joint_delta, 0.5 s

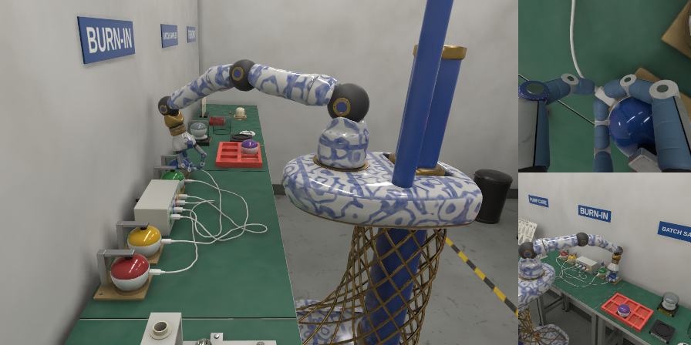R joints 34 76 12 45 -20 78 -20, 529 -303 38, -32 3 -95, 95 -3 -32, 14, tips 0 -21 137, 12 1 134, -12 2 134. Torso joints 580. Base. Camera 349 953 535, -5 -93 -37, -100 4 4

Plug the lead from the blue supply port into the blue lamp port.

R508472500547501478503517t500499495i510512498m492510498 B500500500
